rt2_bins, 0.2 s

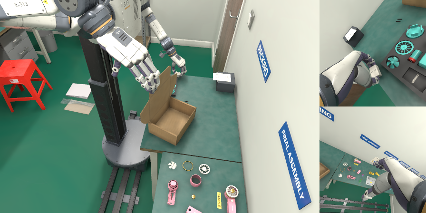R 379 -472 607, 0 0 -100, 100 0 0, 96, tips 15 -12 123, 21 106 124, 4 106 125, -13 107 122, -28 104 102. L 291 304 28, 0 0 -100, -99 16 0, 35, tips 15 -21 124, 23 -71 126, 6 -71 125, -10 -40 59, -21 -39 53. Base. Camera 594 -854 965, -24 64 -73, 93 36 1

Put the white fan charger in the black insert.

0 128 128 128 128 128 128 0 128 128 128 128 128 128 128 128 128 128 128 128 128 128 128 124 125 144 128 128 133 201 128 128 128 128 128 128 128 128 128 128 127 127 128 127 127 128 128 128
